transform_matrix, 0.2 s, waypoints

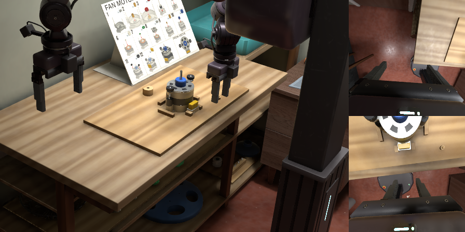R 285 -199 107, 0 0 -100, -4 -100 0, 48. L 401 369 294, 0 0 -100, 0 -100 0, 110. Base. Camera -479 1218 953, 47 -72 -50, -82 -57 6
right matrix: 0.999 -0.036 -0.002 0.285 -0.036 -0.999 0.002 -0.199 -0.002 -0.002 -1.000 0.107; gripper: 0.048
left matrix: 1.000 0.001 -0.002 0.401 0.001 -1.000 -0.001 0.369 -0.002 0.001 -1.000 0.294; gripper: 0.110
base: 0.000 0.000 0.000

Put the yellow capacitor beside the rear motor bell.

done
